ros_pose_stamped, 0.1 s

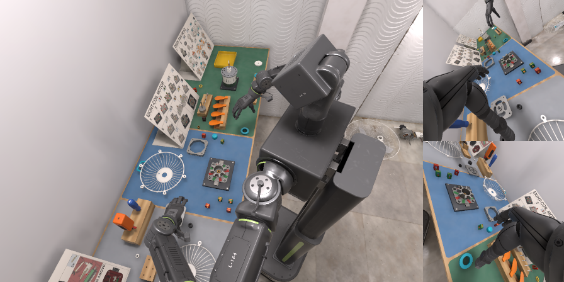R 382 -242 212, 0 0 -100, 58 82 0, 81, tips 13 -10 103, 18 89 104, 3 90 105, -11 90 102, -24 88 86. L 309 341 239, -3 -5 -100, -48 88 -3, 81, tips 13 27 93, 18 -105 94, 4 -106 94, -11 -107 92, -25 -102 74. Base. Camera -1 450 1127, 39 -42 -82, -82 -57 -9
right_pose: {position: {x: 0.3818, y: -0.2419, z: 0.2119}, orientation: {x: -0.303, y: -0.953, z: 0.001, w: 0.002}}
right_gripper: {position: 0.0806}
right_thumb: {thumb_x: 0.0126, thumb_y: -0.0104, thumb_z: 0.1033}
right_index: {index_x: 0.0177, index_y: 0.0890, index_z: 0.1043}
right_middle: {middle_x: 0.0033, middle_y: 0.0896, middle_z: 0.1053}
right_ring: {ring_x: -0.0105, ring_y: 0.0899, ring_z: 0.1022}
right_little: {little_x: -0.0237, little_y: 0.0879, little_z: 0.0857}
left_pose: {position: {x: 0.3094, y: 0.3413, z: 0.2393}, orientation: {x: 0.247, y: -0.969, z: 0.022, w: 0.022}}
left_gripper: {position: 0.0806}
left_thumb: {thumb_x: 0.0126, thumb_y: 0.0272, thumb_z: 0.0929}
left_index: {index_x: 0.0176, index_y: -0.1047, index_z: 0.0936}
left_middle: {middle_x: 0.0036, middle_y: -0.1055, middle_z: 0.0944}
left_ring: {ring_x: -0.0109, ring_y: -0.1065, ring_z: 0.0916}
left_little: {little_x: -0.0249, little_y: -0.1020, little_z: 0.0738}
base: {forward: 0.0000, left: 0.0000, turn_left: 0.000}

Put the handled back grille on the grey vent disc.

right_pose: {position: {x: 0.3821, y: -0.2421, z: 0.2117}, orientation: {x: -0.303, y: -0.953, z: 0.001, w: 0.002}}
right_thumb: {thumb_x: 0.0125, thumb_y: -0.0103, thumb_z: 0.1033}
right_ring: {ring_x: -0.0106, ring_y: 0.0899, ring_z: 0.1022}
left_pose: {position: {x: 0.3097, y: 0.3411, z: 0.2392}, orientation: {x: 0.247, y: -0.969, z: 0.023, w: 0.022}}
left_thumb: {thumb_x: 0.0121, thumb_y: 0.0280, thumb_z: 0.0919}
left_index: {index_x: 0.0175, index_y: -0.1046, index_z: 0.0936}
left_middle: {middle_x: 0.0036, middle_y: -0.1054, middle_z: 0.0945}
left_ring: {ring_x: -0.0109, ring_y: -0.1059, ring_z: 0.0919}
left_little: {little_x: -0.0250, little_y: -0.1021, little_z: 0.0738}
base: {forward: 0.0431, left: 0.0161, turn_left: 0.114}
